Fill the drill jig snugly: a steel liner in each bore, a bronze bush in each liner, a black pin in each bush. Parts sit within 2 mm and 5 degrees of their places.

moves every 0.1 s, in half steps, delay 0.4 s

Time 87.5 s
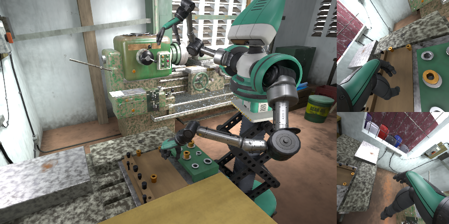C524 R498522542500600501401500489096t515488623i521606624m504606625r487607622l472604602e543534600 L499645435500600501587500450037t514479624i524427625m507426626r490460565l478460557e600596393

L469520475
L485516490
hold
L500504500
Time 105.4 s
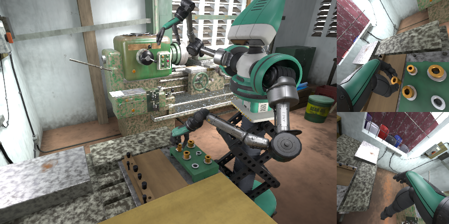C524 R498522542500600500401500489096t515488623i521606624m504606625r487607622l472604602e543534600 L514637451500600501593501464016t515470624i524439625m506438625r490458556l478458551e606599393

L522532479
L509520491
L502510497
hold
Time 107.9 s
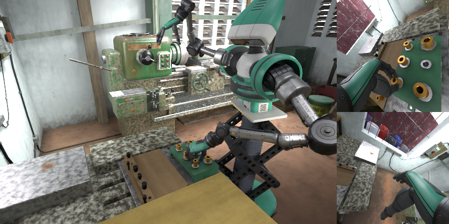C524 R498522542500600501401500489096t515488623i521606624m504606625r487607622l472604602e543534600 L530647434495600501595505470017t515471624i524439626m507439625r490457556l478458551e626582383

L500496500t500501500i500499500m500499500
L500494500t500501500i500499500m500499500
L500486500t500501500i500498500m500498500
L500480500t500502500i500498500m500498500
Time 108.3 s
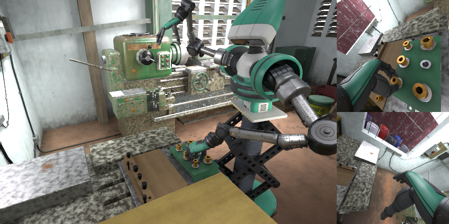C524 R498522542500600501401500489096t515488623i521606624m504606625r487607622l472604602e543534600 L530647435495600501595505470017t515471624i524439626m507439625r490457556l478458551e626582383

L499476494500498500500t500504500i500494500m500495500r500501501l500501501e495478489
L494480484500496500500t500503500i500495500m500495500r500500503l500500503e495474487
L486488461501490498500t500501500r500501505l500501504
L479502436500484497500t500499500r500501503l501503504
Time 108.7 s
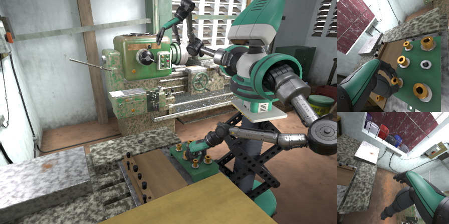C524 R498522542500600501401500489096t515488623i521606624m504606625r487607622l472604602e543534600 L530646435496600500595504470021t515473624i524437626m507437625r490457556l478458551e626582383

L471516413501478496500r500502506l501502505
L468526403501474496500
L470534407500476497500r500501504
L475538421500480497500l501500501
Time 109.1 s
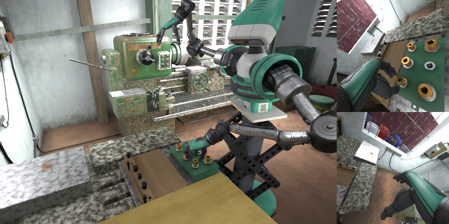C524 R498522542500600501401500489096t515488623i521606624m504606625r487607622l472604602e543534600 L529642431496600501596504473029t515476624i524431626m507432625r490458559l478459554e625577380

L484538447500486497500r500500501
L491532471498492499500r500500501l500500501
L498520489
L500510497
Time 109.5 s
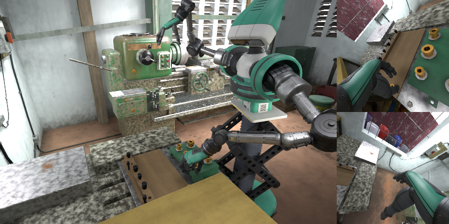C524 R498522542500600501401500489096t515488623i521606624m504606625r487607622l472604602e543534600 L523647413499600501599501489028t515475624i524431626m507432625r490460565l478461559e624576380

hold
L500500500
hold
hold
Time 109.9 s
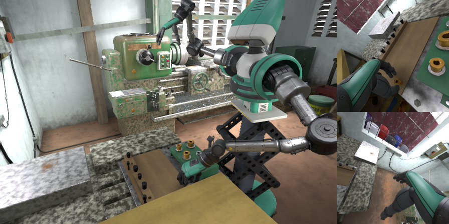C524 R498522542500600501401500489096t515488623i521606624m504606625r487607622l472604602e543534600 L521653406500600501600500495028t515475624i524431626m507432625r490460566l478461560e623580381

hold
L500512500t500495500i500506500m500505500
L500524500
L500524500t500495500i500506500m500505500
L500512500t500495500i500506500m500505500
Li500506500m500505500
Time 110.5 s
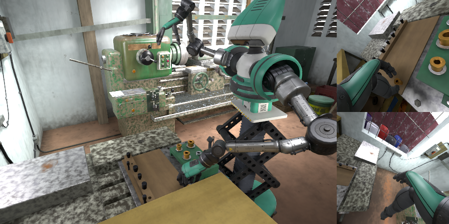C524 R498522542500600501401500489096t515488623i521606624m504606625r487607622l472604602e543534600 L521654405500600500600500495028t515475624i524431626m507432625r490460566l478461560e623581382

Lt500499500i500502500m500501500
Lt501492497i499503498m499503498r500500499l501500499
Lt502485495i498505497m499505497r500500497l501500497
Lt503481494i498508497m499507497
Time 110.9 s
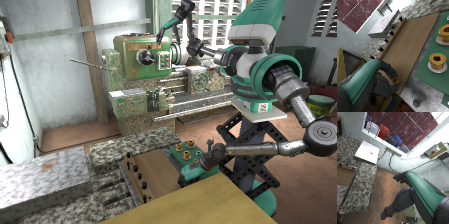C524 R498522542500600501401500489096t515488623i521606624m504606625r487607622l472604602e543534600 L521657405500600500600500495017t515470625i524438626m507437625r490460566l478461560e623583383

Lt502483495m500507497r500500497l501500497
Lt502484495i499509497m500508497r500500497l501499497
L500496500
L500484500r500500497l500500498
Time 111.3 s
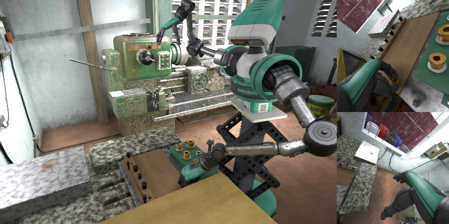C524 R498522542500600501401500489096t515488623i521606624m504606625r487607622l472604602e543534600 L521658405500600500600500495014t515468624i524439625m506439625r490460565l479461559e623583383

L500468503r500499497l500500498
L503452512500504500500
L509442529500508500500
L518438554500516500500r500499498l500499498
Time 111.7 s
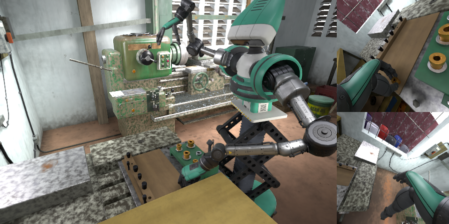C524 R498522542500600501401500489096t515488623i521606624m504606625r487607622l472604602e543534600 L521657405500600500600500495013t515468624i524439625m506439625r490460561l479460555e623583383

L526440580501524498500
L531446598501532498500
L535456606500534500500r499499499l500499499
L534472610502536501500
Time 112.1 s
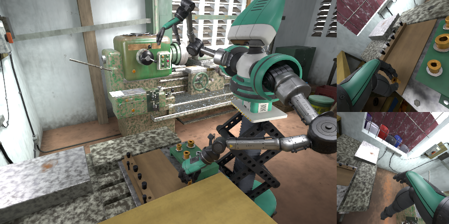C524 R498522542500600501401500489096t515488623i521606624m504606625r487607622l472604602e543534600 L521649408499600500600501493013t515468624i524440625m506439625r490459558l479460553e623577380

L535490609503536500500
L534504608503536500500
L534514608500534500500
L531522598500530500500
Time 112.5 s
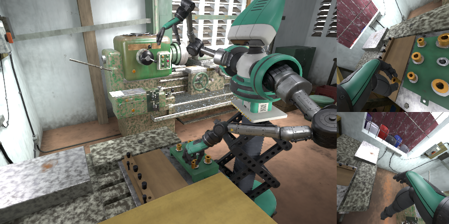C524 R498522542500600501401500489096t515488623i521606624m504606625r487607622l472604602e543534600 L527638426499600500596500474013t515468624i524440625m506439625r490458557l478459551e622571378

L525524582502526501500
L518524554503518500500
L511522530500510500500
L505514511
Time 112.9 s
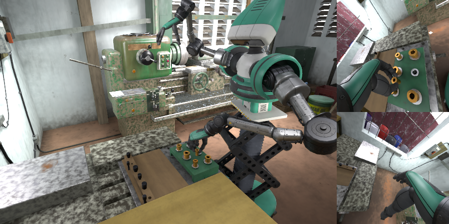C524 R498522542500600501401500489096t515488623i521606624m504606625r487607622l472604602e543534600 L534639448500600500587500451013t515468624i524440625m506439625r489458556l478458551e620581382

L500506503
hold
L500500500
hold
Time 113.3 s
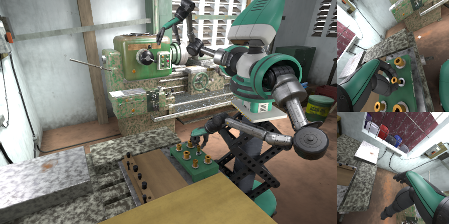C524 R498522542500600501401500489096t515488623i521606624m504606625r487607622l472604602e543534600 L538643460500600500580500440013t515468624i524440625m506439625r489458556l478458551e618591387

hold
L500502500
L500504500
L500508500
L500510500
L500516500
